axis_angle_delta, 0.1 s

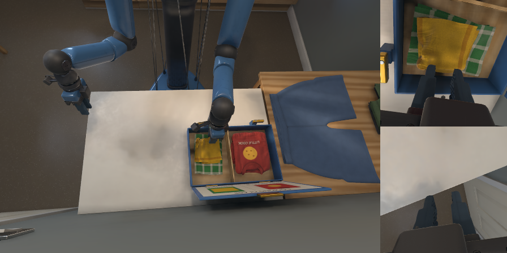R 416 -399 197, 30 1 -95, 95 -8 30, 24. L 546 118 150, 19 0 -98, 98 1 19, 24. Base. Camera 751 -47 947, -31 9 -95, 6 100 7

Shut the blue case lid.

right position: 0.0 0.0 0.0
left position: 0.6 -0.2 1.5; rotation: -0.03 -1.00 0.00 1.6
base: 0.0 0.0 0.0
